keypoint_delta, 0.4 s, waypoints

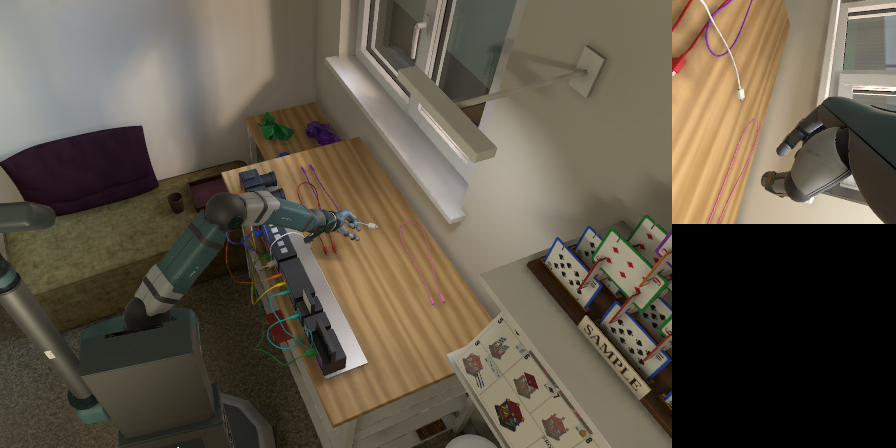R 123 1356 1158, 68 73 -9, 14 -1 99, 13, tips 15 27 124, 15 67 125, 6 44 74. Base. Camera 2351, 3 75 66, 100 -4 0

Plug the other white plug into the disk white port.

R500500501501500504500500495t500500500i500500500m500499500 B617497468
